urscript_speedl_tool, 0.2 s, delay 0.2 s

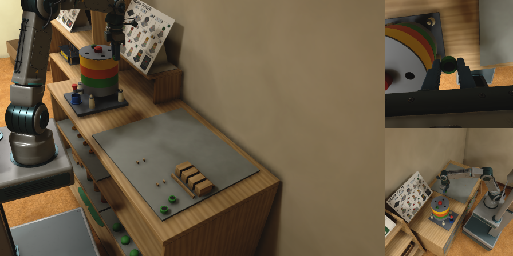R -278 640 1444, 0 100 0, 55 0 -84, 26. Camera 942, 6 57 82, 99 -11 0

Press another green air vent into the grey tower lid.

speedl(in_tool([0.066, -0.219, -0.041, 0.00, 0.00, 0.00]), a=5)
rq_move(222)
